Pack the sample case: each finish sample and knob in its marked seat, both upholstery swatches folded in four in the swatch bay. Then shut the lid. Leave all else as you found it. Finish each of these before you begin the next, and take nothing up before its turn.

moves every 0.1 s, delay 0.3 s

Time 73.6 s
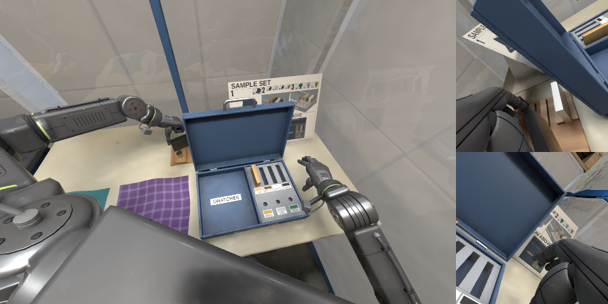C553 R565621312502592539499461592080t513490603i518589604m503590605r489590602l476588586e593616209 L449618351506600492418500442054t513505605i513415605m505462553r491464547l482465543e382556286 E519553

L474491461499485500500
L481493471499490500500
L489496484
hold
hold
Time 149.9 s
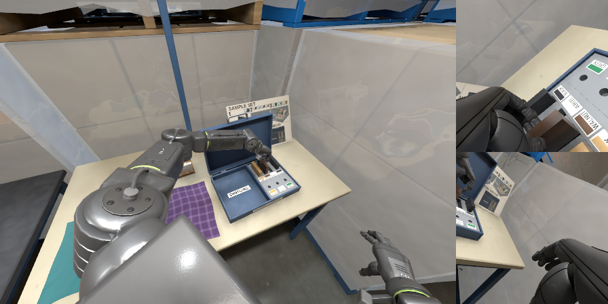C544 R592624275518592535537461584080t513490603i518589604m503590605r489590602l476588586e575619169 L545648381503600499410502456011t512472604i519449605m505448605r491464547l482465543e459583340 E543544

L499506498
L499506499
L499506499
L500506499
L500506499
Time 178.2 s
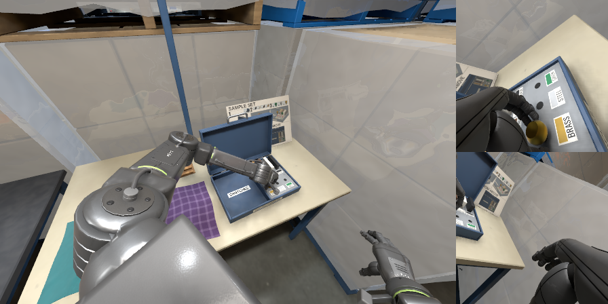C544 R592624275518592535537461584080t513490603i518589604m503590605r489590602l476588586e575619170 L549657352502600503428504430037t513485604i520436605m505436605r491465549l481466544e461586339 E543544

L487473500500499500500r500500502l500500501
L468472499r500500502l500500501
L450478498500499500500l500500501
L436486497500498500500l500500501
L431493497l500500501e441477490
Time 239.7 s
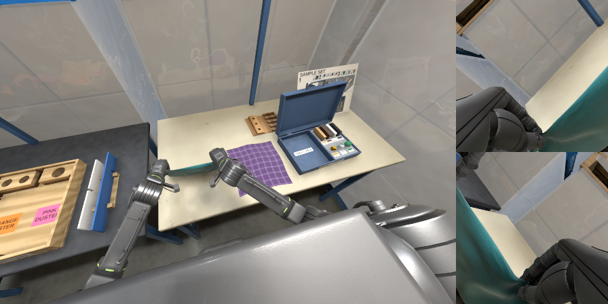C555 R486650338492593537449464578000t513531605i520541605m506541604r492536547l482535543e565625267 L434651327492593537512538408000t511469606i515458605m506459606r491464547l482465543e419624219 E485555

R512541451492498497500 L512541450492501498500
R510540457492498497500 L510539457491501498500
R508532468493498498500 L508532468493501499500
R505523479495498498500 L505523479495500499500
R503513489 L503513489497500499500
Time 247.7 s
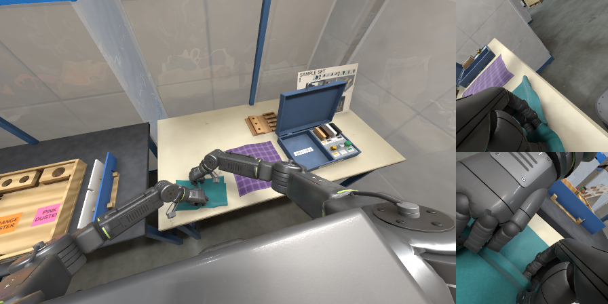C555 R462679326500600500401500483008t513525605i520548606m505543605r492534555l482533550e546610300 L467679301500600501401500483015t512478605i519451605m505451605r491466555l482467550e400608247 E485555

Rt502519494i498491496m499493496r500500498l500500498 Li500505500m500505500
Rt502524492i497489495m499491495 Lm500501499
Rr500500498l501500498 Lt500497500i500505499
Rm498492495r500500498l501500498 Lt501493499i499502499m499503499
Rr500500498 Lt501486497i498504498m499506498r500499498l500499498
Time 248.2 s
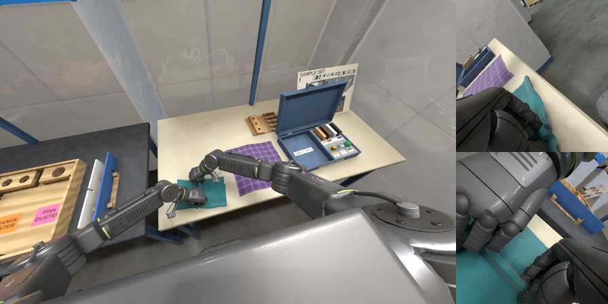C555 R462679326499600500401499483003t512526605i520545606m505539605r492534555l482533550e546610300 L467679301500600501401500483009t512478605i520456606m506456606r491466555l482467550e400608247 E485555

Rr500500498l500500498 Lt502480494i497507497m499510496r500500497l501500498
Rr500500498l500500498 Lt503479494i498507497l501500498
R501498500m498491495r500500498 L500499500i498507497m499509496r500500498l501500498e498497503
R501490499r500500498l500500498 L499490500r500500498
R501480498r500500498l500501498e510492508 L499480501t504483494i498507497m500508496r500500498l500500498
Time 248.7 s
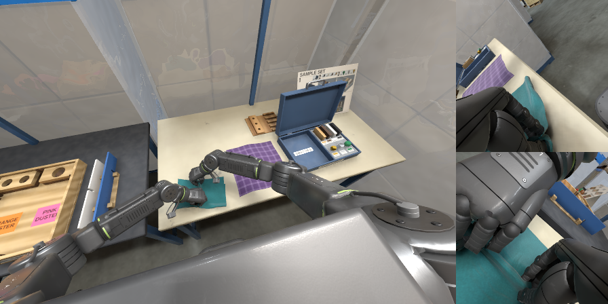C555 R462679326500600500401500483001t512528605i520544606m506539605r492534551l483533547e546610300 L467679301500600501401500483003t511475604i519461604m505457605r491466554l482467548e400608247 E485555

R501472497r499501498 L500472500r500500498l500500498
R502474497 L500475500t504482494m501508496r500500498
Rl500501499 L501484499r500499498l500499498
R501493498r500501499 Lt504481494i498508497m498509496r500499498
hold
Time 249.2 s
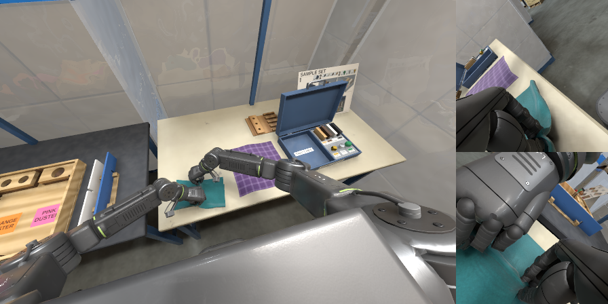C555 R463674325500600500401500483000t513529605i519542605m506539606r492534548l482534544e549608301 L467674300500600501401500483000t510473604i519461604m506459605r492466551l482467546e398606246 E485555

Rr500501499l500501500 Lr500499498l500499499
Lm502509495
R501500499r500501500 Lr500499499
Lr500499499
hold
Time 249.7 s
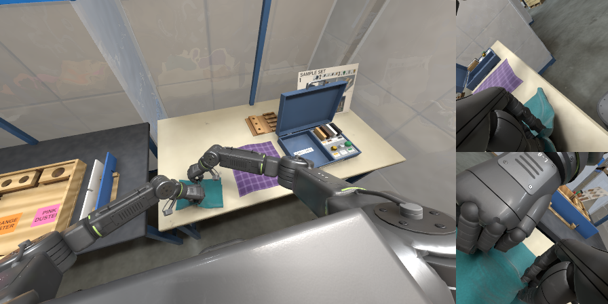C555 R463670324500600500401500483000t513529605i519542605m506539606r492535547l482535543e551607302 L467670301500600500401500483000t510473604i521462604m502461605r492465548l482466544e396604247 E485555

Lt504480493
Lm500510494
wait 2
R501486498503500502500 L501486498503500499500
R502471498506500505500 L500472498507500497500
R502454498509500509500 L500454498511499495500
R500443500511499511500 L499444501514497494500
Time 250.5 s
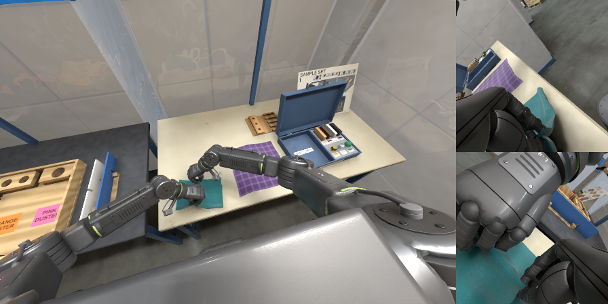C555 R463670324500600500402500483000t513529605i519542605m506539606r492536547l482535543e551607302 L467671301500600500401500483000t511473604i521462604m505460606r492464547l482465543e396604247 E485555

R494440509511496511500 L497441509515494494500
R489443519511493510500 L494444519514491496500
R485456525508491507500 L492456527511489497500
R485470526506491505500 L492470528508489499500
R489484518 L495484520
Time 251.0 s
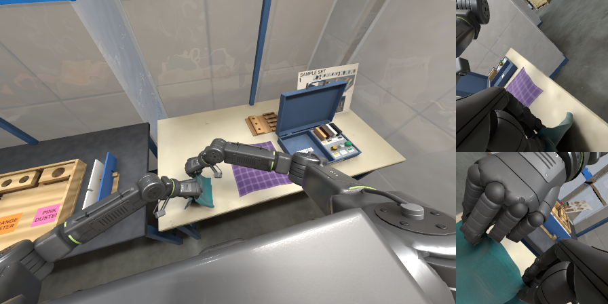C555 R462652326488598513402491481000t513529605i519542605m506539606r492536547l482535543e560604304 L467652302506599516402509480000t511473604i521462604m505460606r492464547l482465543e389599242 E485555

R495492508
R499497501501499501500 L500497502
hold
hold
hold
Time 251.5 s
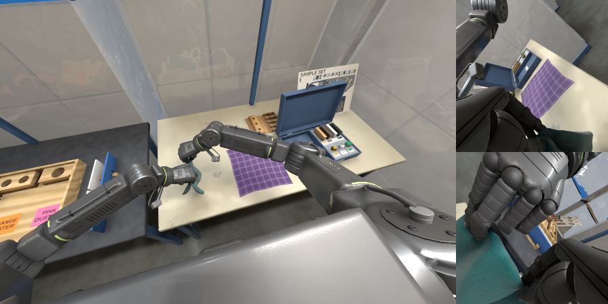C555 R457639334480596519406486470000t513529605i519542605m506539606r492536547l482535543e556598309 L464640311505596527406514470000t511473604i521462604m505460606r492464547l482465543e388596242 E485555

hold
B500499501
B500494501
B500485501
B500475500
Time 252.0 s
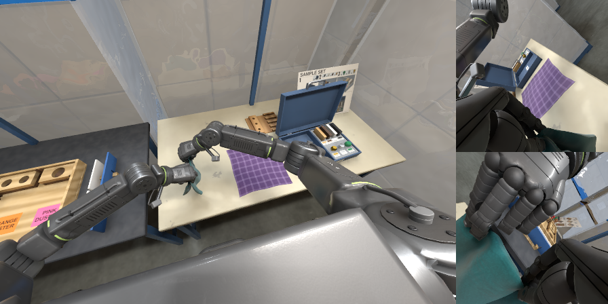C555 R456639335479596520406486469000t513529605i519542605m506539606r492536547l482535543e556598309 L464640312505596528406514470000t511473604i521462604m505460606r492464547l482465543e387596242 E485555

L506499500 B499466500
B499458501
B500451501
B500445501
B500441501
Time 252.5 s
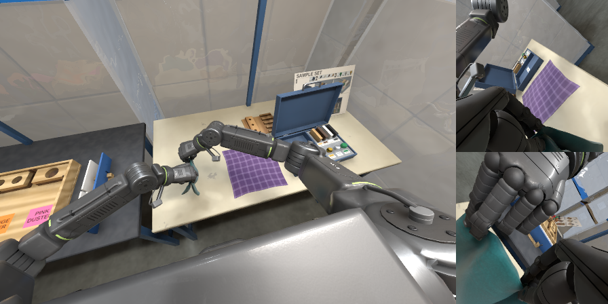C555 R458639335479596520406486469000t513529605i519542605m506539606r492536547l482535543e558598309 L465640312506596528406514470000t511473604i521462604m505460606r492464547l482465543e389597243 E485555

B500437502
B500434502
B500432501
B500431501
B500432502
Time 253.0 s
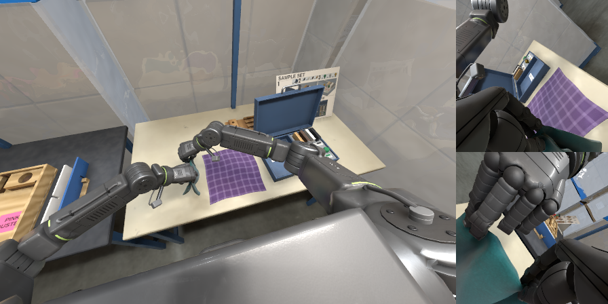C555 R457639335479596520406486469000t513529605i519542605m506539606r492536547l482535543e557598309 L464640312505596528406514470000t511473604i521462604m505460606r492464547l482465543e388596242 E485555

B499435502
B499439501
B500444501
B500449501
B500456501
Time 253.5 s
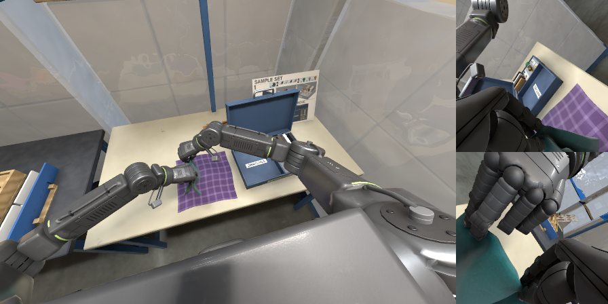C555 R456639335479596520406486469000t513529605i519542605m506539606r492536547l482535543e555598309 L464640312505596527406514470000t511473604i521462604m505460606r492464547l482465543e387596242 E485555

B500464501
B500472501
B500480500
B500490500
hold
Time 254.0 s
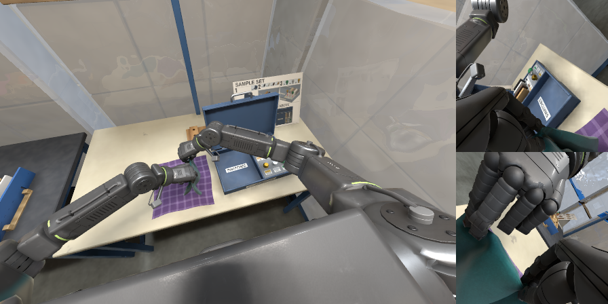C555 R456639335479596519406485469000t513529605i519542605m506539606r492536547l482535543e555598309 L464640312505596527406514470000t511473604i521462604m505460606r492464547l482465543e386596242 E485555

hold
hold
hold
hold
hold
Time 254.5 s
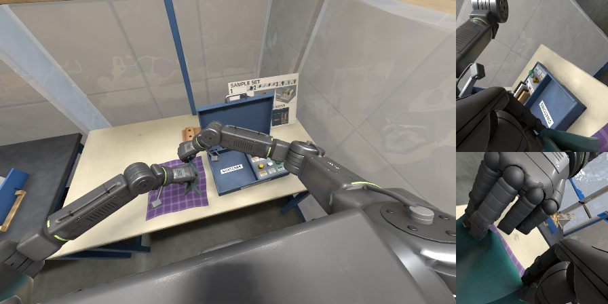C555 R456639335479596520406486469000t513529605i519542605m506539606r492536547l482535543e556598309 L464640312505596528406514470000t511473604i521462604m505460606r492464547l482465543e387596242 E485555

hold
hold
hold
R509503505499500500500 L510503505499500500500
R520508512498500499500 L520508513498500499500
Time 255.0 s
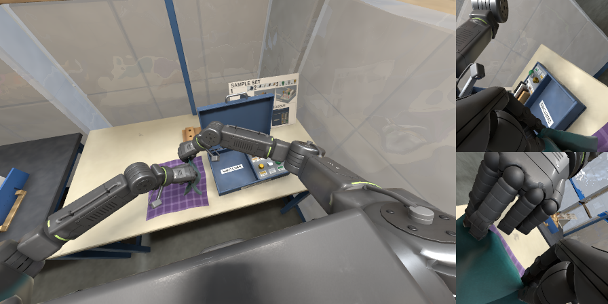C555 R456639335479596520406486469000t513529605i519542605m506539606r492536547l482535543e556598309 L464640312505596528406514470000t511473604i521462604m505460606r492464547l482465543e387596242 E485555

R532513521497500499500 L533513521497500499500
R540517527496499498500 L541517527496501498500
R545520528495499497500 L547520529495501498500
R549521527495499496500 L550521528495501497500
R550521524495500495500 L552521525496501497500
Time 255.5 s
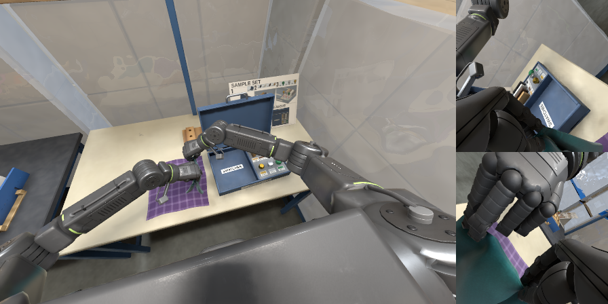C555 R462642339480596518406486470000t513529605i519542605m506539606r492536547l482535543e559598309 L470642316506597525406514469000t511473604i521462604m505460606r492464547l482465543e392600247 E485555

R551521522496500493500 L554521521496501496500
R552522519496500492500 L554521519496501496500
R552522518496499491500 L554522518496501495500
R551524517496499492500 L553524518496501495500
R549527516496500492500 L552527517496500495500
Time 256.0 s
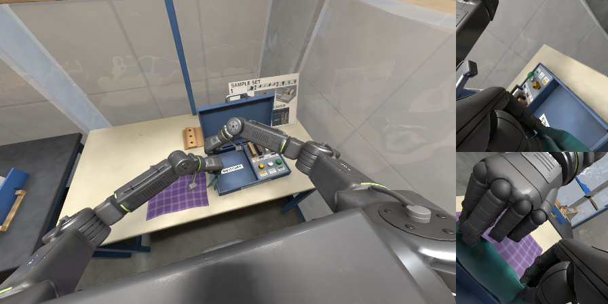C555 R482651349486598510405489470000t513529605i519542605m506539606r492536547l482535543e565597307 L490652327511598518406516470000t511473604i521462604m505460606r492464547l482465543e411607262 E485555

R543532513496500493500 L546532515496500496500
R536535511496500494500 L540535511496501497500e557496515
R525532508497500496500 L529532508497501498500e548492514
R516526505498500498500 L519526505498500498500e537491512
R508515501 L508515503
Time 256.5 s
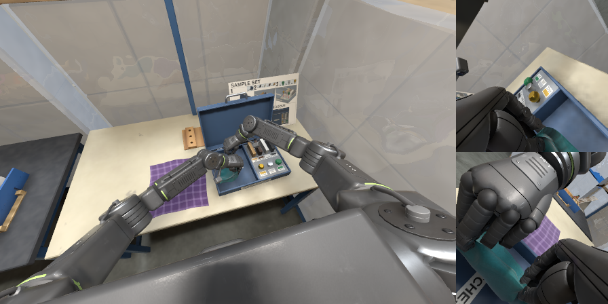C555 R504663357497600504405498470000t513529605i519542605m506539606r492536547l482535543e567597307 L513663335518598510407520470000t511473604i521462604m505460606r492464547l482465543e435610271 E485555

hold
R500501498500500499500 L500501499
hold
hold
hold
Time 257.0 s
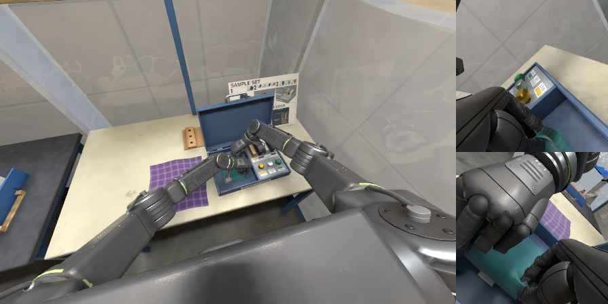C555 R512673359500600500405500470000t513529605i519542605m506539606r492536547l482535543e561598308 L521673337520598506407521470000t511473604i521462604m505460606r492464547l482465543e449607275 E485555

R500498499t501518493i499494497m498493495 Lt503482494i496505497m500507495r500500501
Rt500507497i500503500m499504499r500499503l500500502 L499498499t503492497i499497500m501497498r500501503l500500502
R500497498t500495499i501514501m500516500r500498507l501497504 L499497498t502504500i500485502m500485500r500502507l501502506e498496504
R499497498t499489500i501515501m500518500r500499505l501498506 Lt502509501i500483501m500483500r500501505l500501504e498494506
Rt499487501i500514500m499517500 L499497498t501511501i500483500m499484500
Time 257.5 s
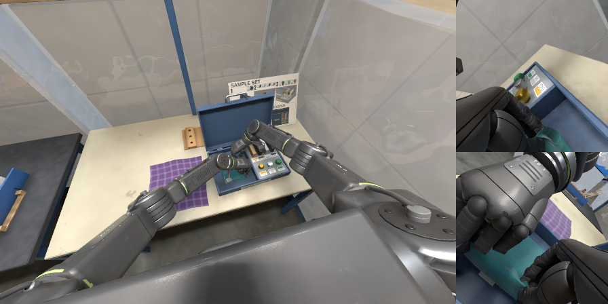C555 R512673359500600500405500469000t513529605i520542605m506540606r492536547l482535543e560598308 L522673337520598507407521470000t511472604i520461604m506459606r492464547l482465543e449607275 E485555

R499496499t500493501i500507500m499508500r500500502l500500503 L499495499t500506501i499491500m499492500r500500502l500500501
R500486499503500501500m499502500 L499486499t500502500m499498500e490492508
R500474498505501502500 L498476498r500500502l500500501e480489510
R499463496507504502500r500500501e540491495 L490464495500497500500l500500501e464488509
R497458495507509503500i500499500e542488494 L479458491499493501500r500500501e451489504
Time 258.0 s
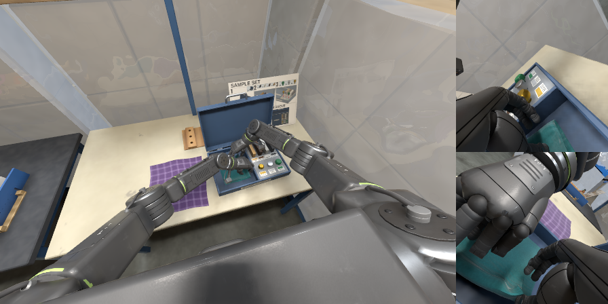C555 R512672360500600500405500469028t513519605i520559605m505560605r492534554l482533549e561598308 L522673337520598507407521470028t513481605i520441606m505440605r492466554l482467548e448606276 E485555

R494463494505515503500r500499501 L463463485499488501500l501501501
R492474494503519503500 L450474481498484501500
R488485491500522502500 L441484480498481501500
R484491488500523502500 L438491480498480501500
R478496482499523503500 L437496482498479501500
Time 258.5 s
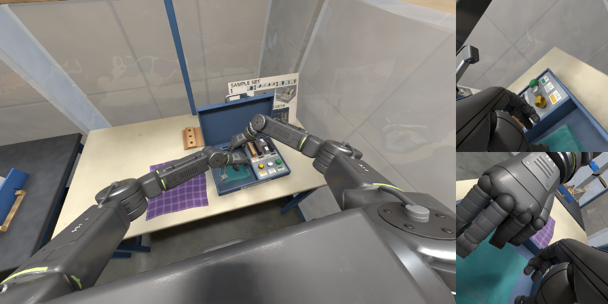C555 R510657359498600510402500481027t513519605i520559606m505559605r492534555l482533550e576594305 L513658335518598508410520461027t513481604i520440606m505441605r492466555l482467550e431601279 E485555

R475499478499523503500 L437499483498479501500
R471501475499523503500 L436502484498480501500
R470502473499523503500 L436503484498480502500
R468502473500523503500 L436504484498480502500
R468503473500523503500 L436504484498480502500
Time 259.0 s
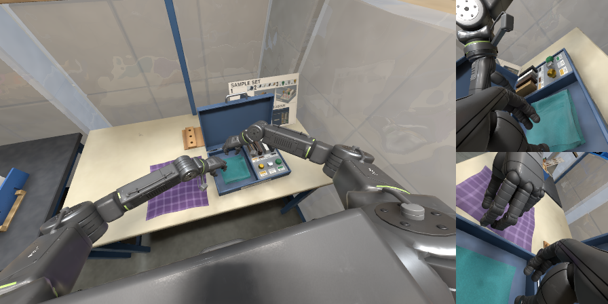C555 R503655353499600510401497515027t513519605i520559606m505559605r492533555l482533550e582595302 L487655328514598510426517435027t513481604i520440606m505441605r492466555l482468550e408604264 E485555

R469503474500523502500 L437504484499480502500
R469503474499523502500 L437504485499480502500
R470502474500524502500 L437504485499480502500
R470502474500524502500 L437503485498480502500
R470502474500524502500 L438503485498480502500
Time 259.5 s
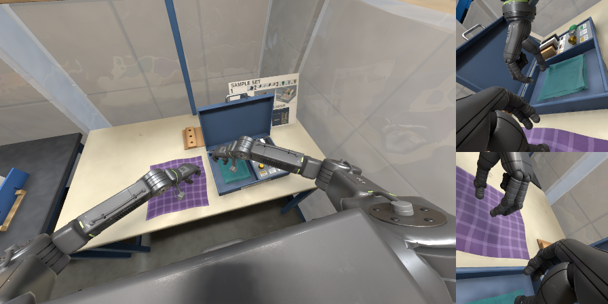C555 R489656342498600509412494547027t513519605i520559606m505559605r492533555l482533550e579604297 L460656321509599511448514416027t513481604i520440606m505441605r492466555l482468550e394603245 E485555

R470502474500523503500 L438503485498480502500
R470503474500523502500 L438504485499480502500e484481473
R471503474500523502500 L439503485499481502500
R473502476500521502500 L445503487499482502500
R477502479500518502500 L453502489498484502500
